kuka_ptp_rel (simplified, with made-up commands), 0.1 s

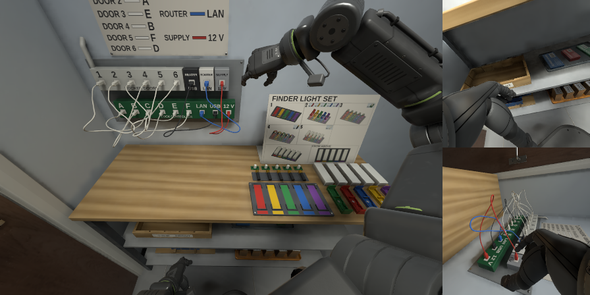R joints 132 75 -95 113 96 -66 -38, 495 -306 1190, 64 -30 -71, 42 91 0, 32, tips 12 8 105, 12 70 105, 6 37 62, -8 34 55, -18 33 50. L joints -29 3 -26 126 0 -69 23, 265 16 661, -23 -32 -92, -97 13 20, 81, tips 13 10 103, 18 -89 104, 3 -90 105, -11 -90 102, -24 -88 86. Torso joints 645. Base. Head -24 40. Camera 129 -36 1325, 70 -31 -64, -41 -91 0

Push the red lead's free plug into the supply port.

END
